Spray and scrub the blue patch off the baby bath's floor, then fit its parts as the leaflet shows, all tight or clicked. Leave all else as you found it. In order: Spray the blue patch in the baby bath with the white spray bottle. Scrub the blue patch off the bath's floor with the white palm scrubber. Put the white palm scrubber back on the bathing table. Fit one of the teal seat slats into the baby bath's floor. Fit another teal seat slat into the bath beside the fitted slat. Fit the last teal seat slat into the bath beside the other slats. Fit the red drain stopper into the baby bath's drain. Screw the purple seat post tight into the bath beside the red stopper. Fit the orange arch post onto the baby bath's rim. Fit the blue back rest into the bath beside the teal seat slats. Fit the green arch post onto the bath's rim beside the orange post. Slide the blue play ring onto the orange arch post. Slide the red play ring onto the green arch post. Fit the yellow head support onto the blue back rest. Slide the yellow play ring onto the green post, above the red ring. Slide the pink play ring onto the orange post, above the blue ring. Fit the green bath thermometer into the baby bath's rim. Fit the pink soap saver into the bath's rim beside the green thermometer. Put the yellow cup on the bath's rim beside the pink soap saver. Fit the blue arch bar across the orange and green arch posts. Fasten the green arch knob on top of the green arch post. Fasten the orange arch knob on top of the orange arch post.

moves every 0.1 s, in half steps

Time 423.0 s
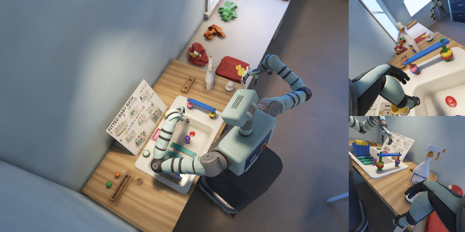C561 R604843494490590458403500523056t513505605i518573605m504573606e677824455 L486832426513599499491501400044t513489605i518433605m503432605e455826346

L419500427499472504500e494484405
L419500427500472502500e502484406
L419500427500472502500e509484412
L419502427497472503500e513484413
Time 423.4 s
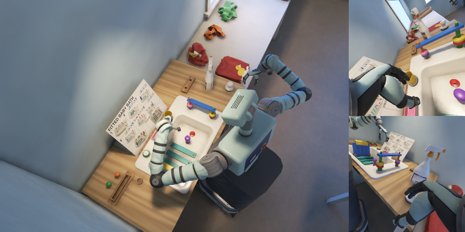C561 R604842494490590458403500523056t513505605i518573605m504573606e677824455 L471832412511599502510501401044t513489605i518433605m503432605e455823324

L419504427497472503500e518482418
L419502427498472502500e521482421
L419502427498472502500e523482431
L419504427497472503500e525488440
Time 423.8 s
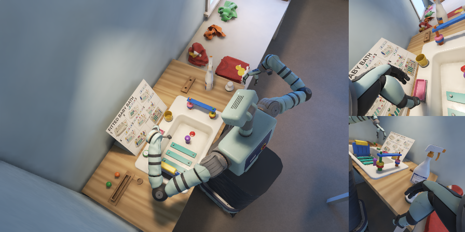C561 R604842494490590458403500523056t513505605i518573605m504573606e677824455 L453832397510599503531500405044t513489605i518433605m503432605e460820307

L419504427497470503500e525490448
L419504427499470504500e524492454
L419504427499472504500e522496462
L417504427497472503500e518496471
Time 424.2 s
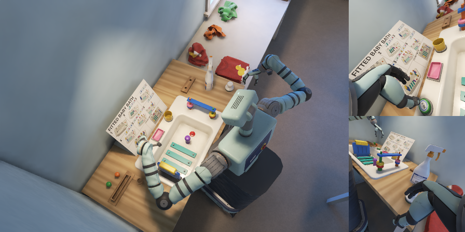C561 R604842493490590458403500523056t513505605i518573605m504573606e677824455 L432832380507600504553500415044t513489605i518433605m503432605e466819296

L417508427497470503500e515500479
L419514427497470503500e514504481
L421518430497470503500e511506488
L421524430497470503500e508510493
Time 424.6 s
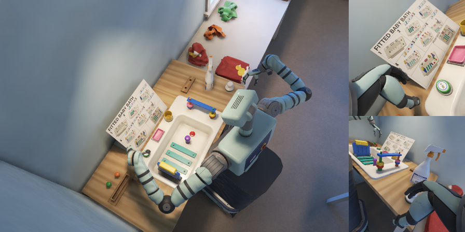C561 R604842493490590458403500523056t513505605i518573605m504573606e677824455 L414835364504600504570500429044t513489605i518433605m503432605e469821292

L421530430498470502500e504512499
L423534430496470501500e502512502
L425538431495472503500
L426544433497472503500
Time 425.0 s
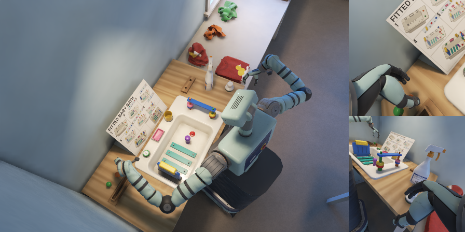C561 R604842493490590458403500523056t513505605i518573605m504573606e677824455 L399841351503600503583499444044t513489605i518433605m503432605e469824293

L426544433497470503500
L426544433495470503500
L426544433495470503500
L428542435498472502500
